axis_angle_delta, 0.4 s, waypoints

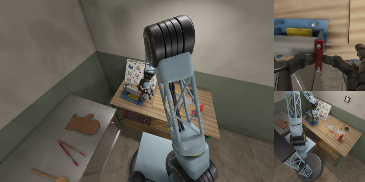R 582 341 1027, -6 11 -99, -24 -97 -9, 13, tips 0 -20 157, 30 100 173, 0 16 160, -30 101 173. Base. Head 17 52. Camera 12 249 1775, 60 17 -79, 29 -96 1

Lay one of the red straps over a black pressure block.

position: 0.0 -0.1 -0.2; rotation: -0.22 -0.96 -0.20 0.2; gripper: 1.3; thumb: 0.0 -0.1 0.0; index: 0.0 0.0 0.0; middle: 0.0 0.1 0.0; ring: 0.0 0.1 0.0
base: 0.0 0.0 0.0
head: -0.1 0.0
